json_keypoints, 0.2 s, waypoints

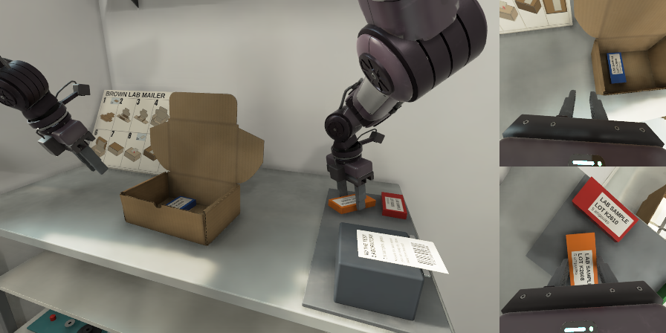R 557 -430 807, 13 -23 -97, -86 -51 0, 51. L 430 167 915, 44 -23 -87, -47 -89 0, 26. Base. Camera -115 -252 1123, 94 12 -33, 13 -99 0
{"right": {"points": [541.4, -402.8, 923.0, 587.7, -411.9, 807.2, 527.0, -447.8, 807.2]}, "left": {"points": [376.7, 195.1, 1018.9, 418.7, 146.4, 915.0, 440.3, 187.5, 914.8]}, "base": [0.0, 0.0, 0.000]}

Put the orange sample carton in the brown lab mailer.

{"right": {"points": [537.6, -395.5, 953.8, 581.5, -406.1, 838.0, 525.4, -439.2, 838.1]}, "left": {"points": [376.8, 195.1, 1018.9, 418.8, 146.4, 915.0, 440.4, 187.5, 914.8]}}
